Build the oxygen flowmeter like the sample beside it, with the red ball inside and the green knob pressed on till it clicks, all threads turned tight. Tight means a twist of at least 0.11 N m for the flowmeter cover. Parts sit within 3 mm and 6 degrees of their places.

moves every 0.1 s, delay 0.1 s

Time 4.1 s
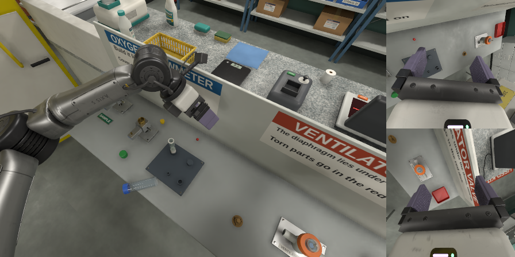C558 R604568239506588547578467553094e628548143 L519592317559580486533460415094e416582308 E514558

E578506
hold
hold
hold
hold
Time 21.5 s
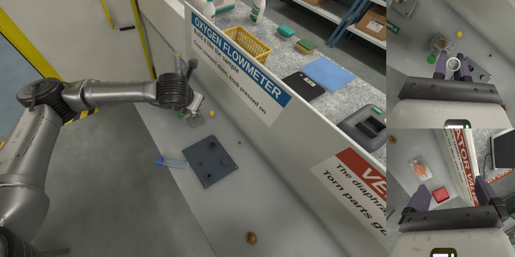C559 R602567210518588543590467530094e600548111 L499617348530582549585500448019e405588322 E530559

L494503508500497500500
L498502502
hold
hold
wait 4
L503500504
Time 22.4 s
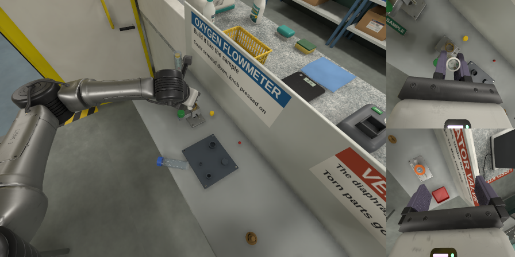C559 R602567210518588543590467530094e600548111 L497618352528582550587500451019e402588321 E530559

L505500508501500500500
L507502512
L508505514
L506507511
L504509505501500499500
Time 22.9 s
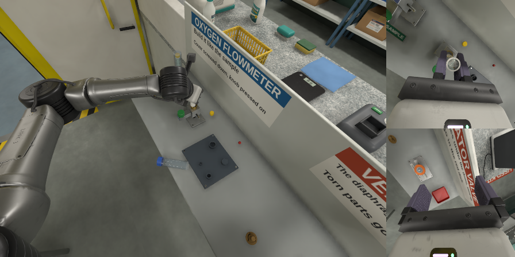C559 R602567210518588543590467530094e600548111 L500620357528581551587500451019e405588322 E530559

L501510501
L500510500500500500500
L500509500
L500505500
L500503500
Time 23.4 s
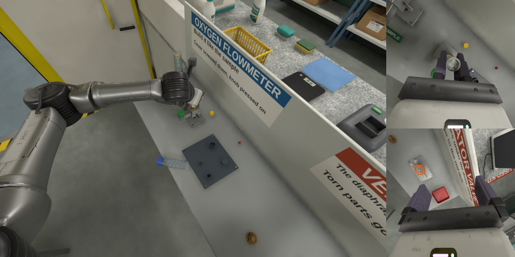C559 R602567210518588543590467530094e600548111 L500625358529581551587501451019e406591322 E530559

L500501500
hold
hold
L500501500500500500514
hold
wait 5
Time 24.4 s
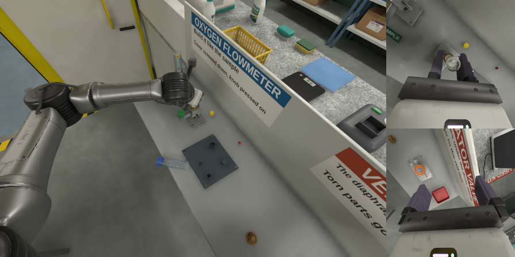C559 R602567210518588543590467530094e600548111 L500625358529581551587500451033e406591322 E530559

hold
L500498499
L499495498
L498489495e497492501
L497482490500499500500
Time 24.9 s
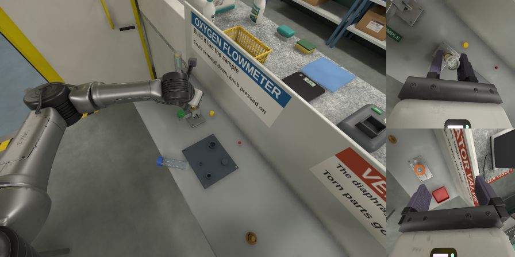C559 R602567210518588543590467530094e600547111 L500623357529581551587500451033e406590322 E530559

L502479484500498500500
L512482477501496500500
L524490472501495499494
L535501469502494499500
L540512470502493500500
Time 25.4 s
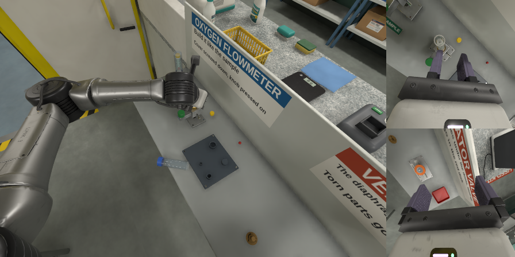C559 R602568210518588543590467530094e600548111 L506616346526580554590500456033e416590324 E530559

L542519472502493500500e552516502
L542523476502493499500e550515499
L541526478502493499500
L540528479502493499500
L540531480502493499500e548506492
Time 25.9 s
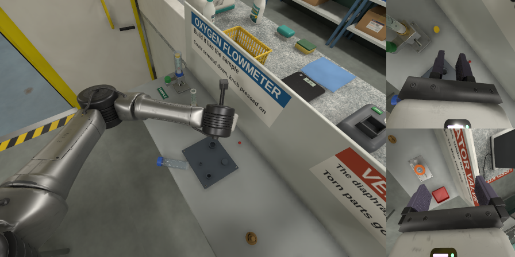C559 R602567210518588543590467530094e600548111 L526625334520578559595501467027e438597324 E530559

L537533484502494499500e545494494
L533533490502494499500e540497492
L524530494501495499500e532499492
L515522496501497499500e520499494
L507512500
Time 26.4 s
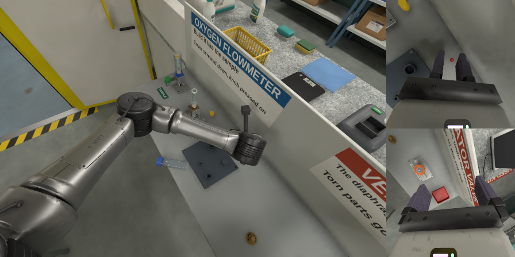C559 R602567210518588543590467530094e600548111 L544642326514576564598500479027e460598320 E530559

L502505501
hold
L500500499500500500500
hold
hold
